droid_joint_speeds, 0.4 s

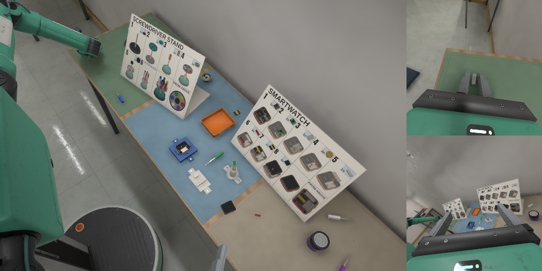R joints 25 41 32 120 -81 89 4, 493 -385 484, 62 76 -21, 67 -65 -37, 110. L joints 60 87 -111 79 -143 59 131, 302 882 15, -14 76 -63, 98 17 0, 20. Torso joints 735. Base. Camera 389 -402 1021, 21 48 -85, 92 -40 1

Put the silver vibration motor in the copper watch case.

[0.00, 0.00, 0.00, 0.00, 0.00, 0.00, 0.00, 0.00, 0.01, 0.02, 0.01, 0.02, 0.00, 0.01, -0.01, 0.81, 0.000, 0.000, 0.000, 0.000]
